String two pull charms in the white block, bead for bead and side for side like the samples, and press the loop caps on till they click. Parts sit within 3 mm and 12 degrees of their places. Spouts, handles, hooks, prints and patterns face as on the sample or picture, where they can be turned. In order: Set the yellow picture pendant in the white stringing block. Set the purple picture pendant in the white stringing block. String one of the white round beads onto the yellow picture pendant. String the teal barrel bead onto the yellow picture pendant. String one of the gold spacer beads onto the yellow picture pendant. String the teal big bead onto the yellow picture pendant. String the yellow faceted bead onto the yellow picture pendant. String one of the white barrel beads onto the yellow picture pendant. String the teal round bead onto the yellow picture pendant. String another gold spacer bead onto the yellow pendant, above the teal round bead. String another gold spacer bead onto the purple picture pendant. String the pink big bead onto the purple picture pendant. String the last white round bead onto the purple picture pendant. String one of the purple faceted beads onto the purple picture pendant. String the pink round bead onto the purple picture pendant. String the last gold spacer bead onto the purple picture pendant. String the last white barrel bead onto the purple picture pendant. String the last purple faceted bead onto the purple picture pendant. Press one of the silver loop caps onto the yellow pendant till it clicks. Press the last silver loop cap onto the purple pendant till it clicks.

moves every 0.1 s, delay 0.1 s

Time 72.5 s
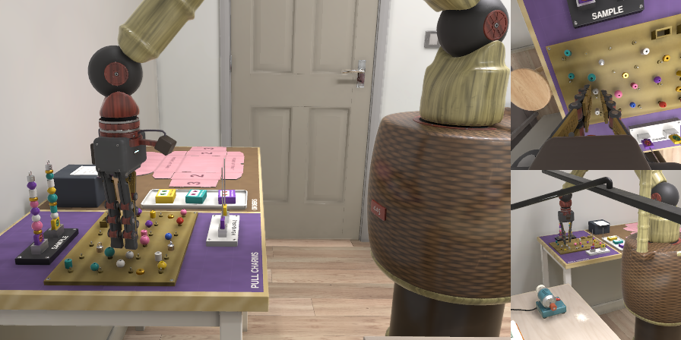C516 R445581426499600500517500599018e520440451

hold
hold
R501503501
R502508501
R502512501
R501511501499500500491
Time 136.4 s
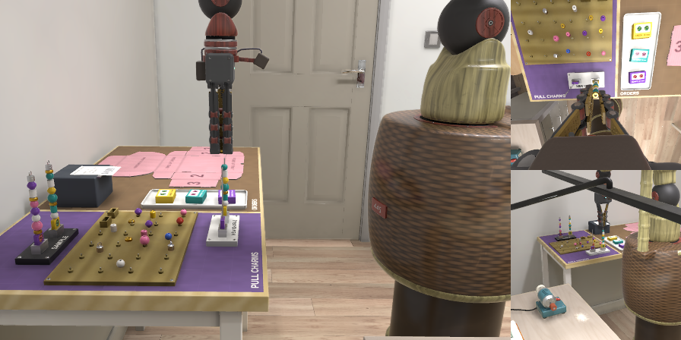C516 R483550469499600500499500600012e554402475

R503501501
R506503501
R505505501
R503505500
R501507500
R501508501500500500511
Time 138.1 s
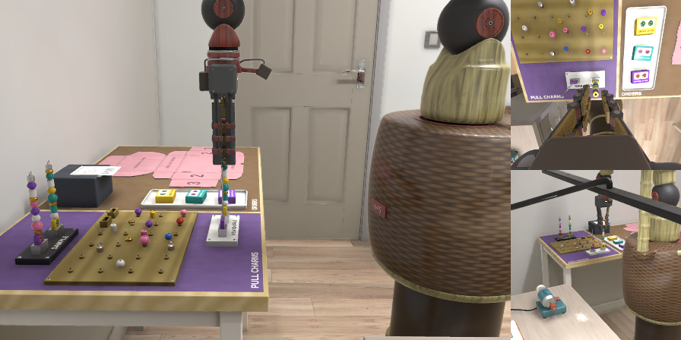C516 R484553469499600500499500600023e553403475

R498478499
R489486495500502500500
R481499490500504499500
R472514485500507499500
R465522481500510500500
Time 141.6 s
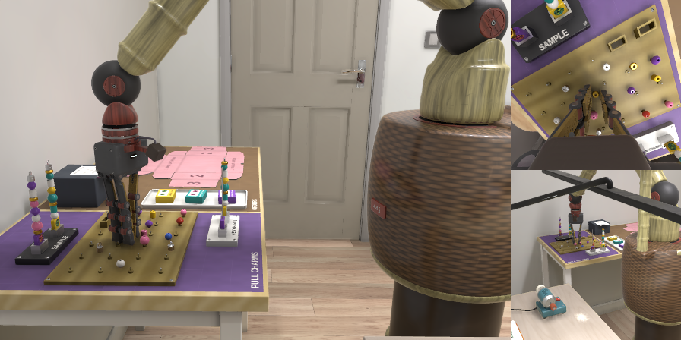C516 R440588444500600500541500591013e515445460

hold
hold
R501498501499500500496
hold
hold
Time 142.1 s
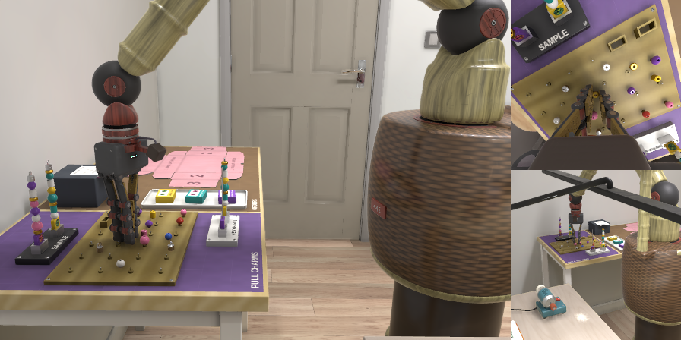C516 R440588444500600499541501591012e515445461

hold
R501492500
R502484501
R508472502500497500500
R517464504500493500500
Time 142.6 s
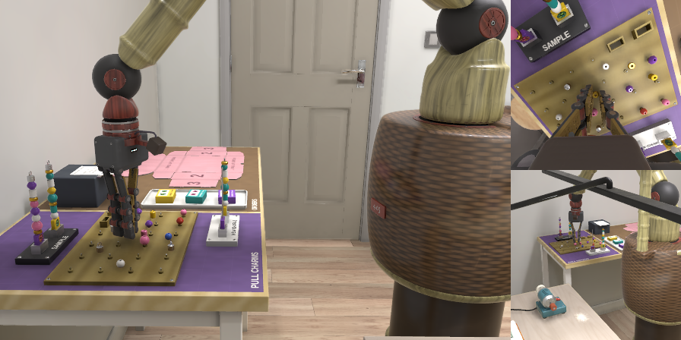C516 R441582444500600499540501592012e517440461

R529460505500489500500
R538460506500488499500
R543462507500488499500
R544463507501488499500
R544464508501488499500
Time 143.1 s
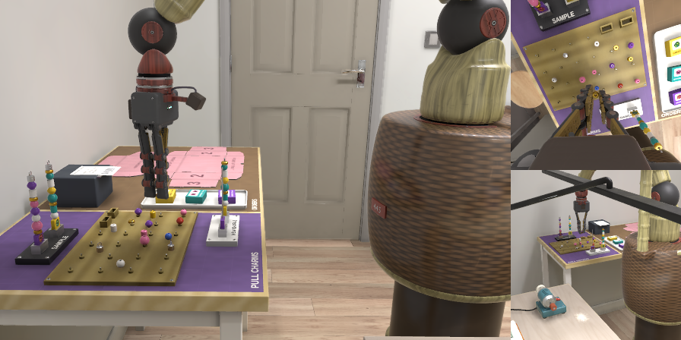C516 R460562447498600499520501598012e534418464

R543465508500488498500
R541471507500489498500
R538479507500491499500
R530488505500493499500
R522495504500495499500
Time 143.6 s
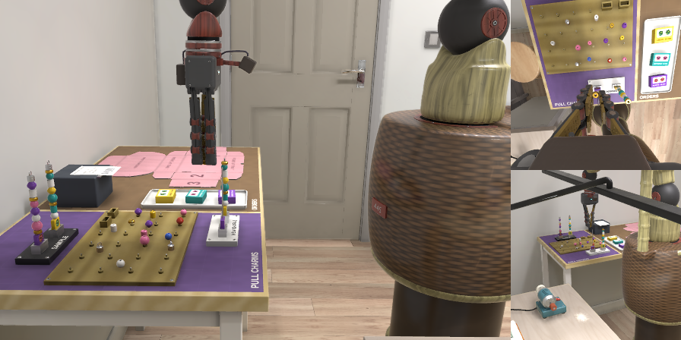C516 R478550450499600500503501600012e549406467

R513499503500497499500
R507499502
hold
hold
hold
R504501501
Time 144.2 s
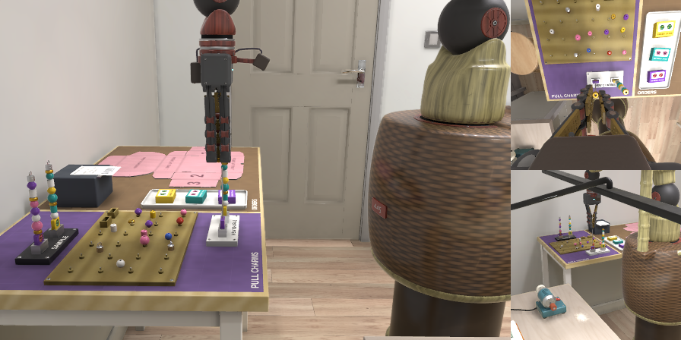C516 R483549451500600500500500600012e553403468

R506503501
R505505501
R502505501
R501506501
R501508501
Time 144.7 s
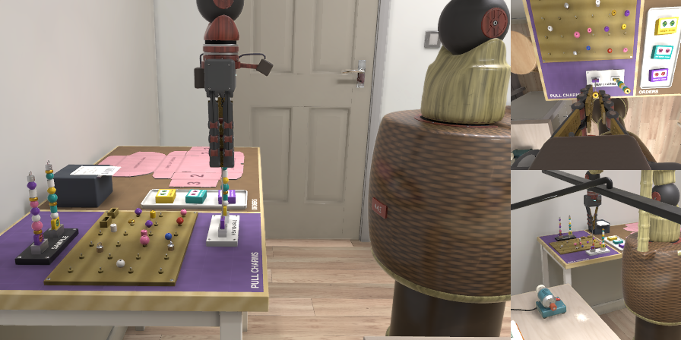C516 R484553451500600500500500600012e552404467

R501516501
R501524501
R501530501
R501532501
R501532501
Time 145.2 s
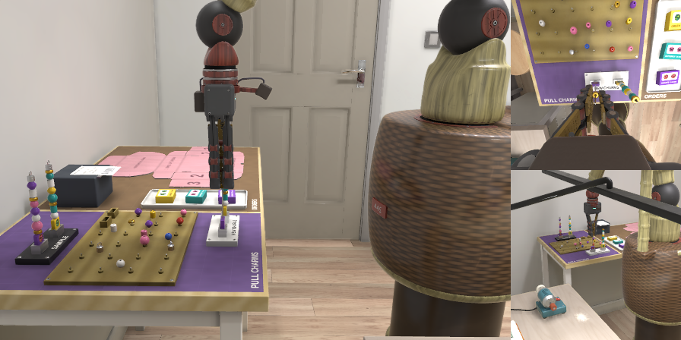C516 R484566451500600500500500600012e545412465

R501529501
R501522501
R501515501500499501514
R501507501
R501503501500500500500
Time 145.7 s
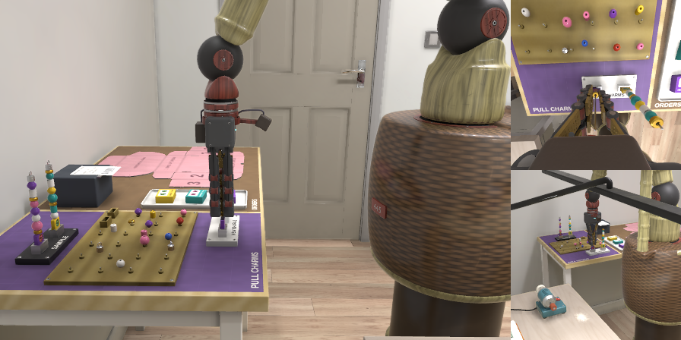C516 R484577451500600500499500600012e539419464

R501500501
hold
hold
hold
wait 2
R495496501
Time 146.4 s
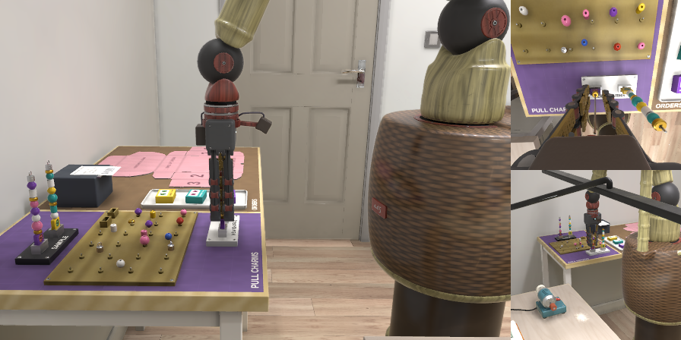C516 R485578451500600500499500600026e538419464

R487494500
R473492499
R462493496
R454498489
R451504481
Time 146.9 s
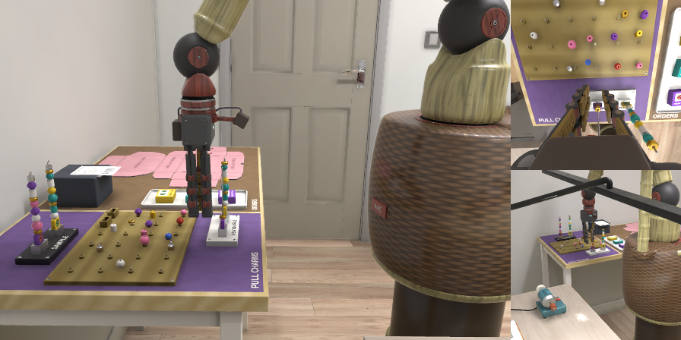C516 R472575449500600500499500600026e534421464

R455507479
R462506480
R473504485
R481502490
R490501496
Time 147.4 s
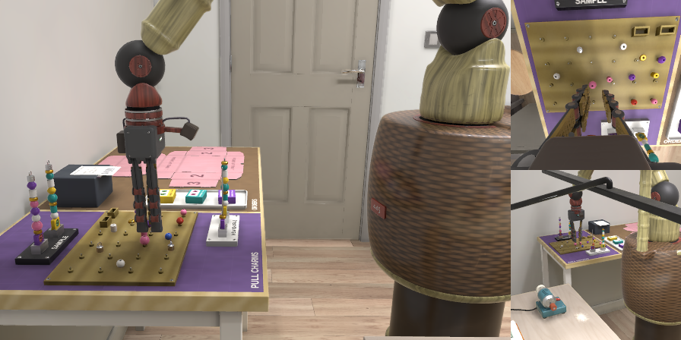C516 R451580439501600500499500600026e522435458

R494499498
hold
hold
hold
R501503501
R501508501
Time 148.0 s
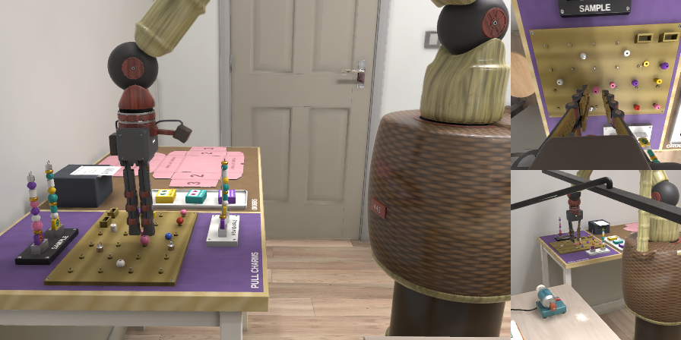C516 R449580438500600500499500600026e521436457

R501511501
R500510501500500501487
R501508501
R501504501
hold
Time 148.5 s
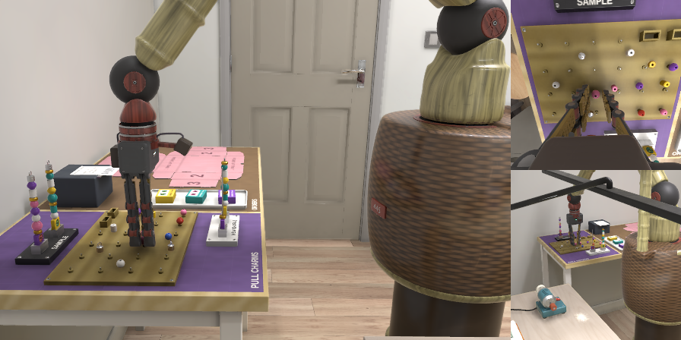C516 R449586438499600500499500600026e520439457

hold
hold
hold
hold
R501498501500500500495
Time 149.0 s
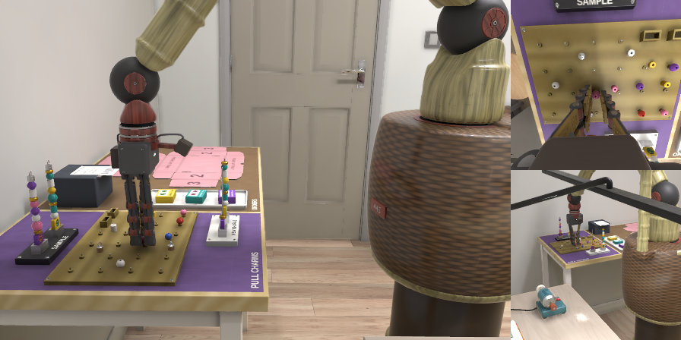C516 R449586438499600500499500600016e520439457

hold
hold
R501493501
R501486501
R505474503
R512466505
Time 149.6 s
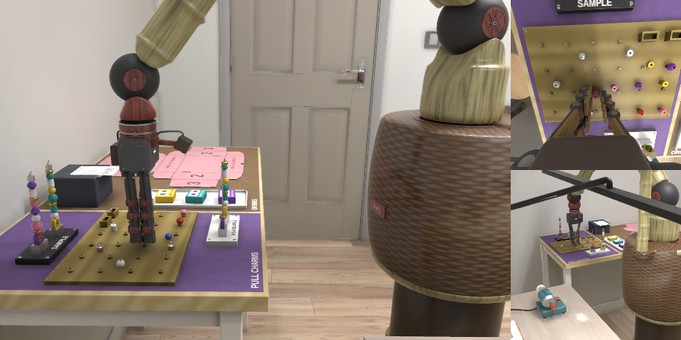C516 R449583438499600500499500600016e521438457

R521460509
R530460512
R534461513
R536462513
R536463514500500498500
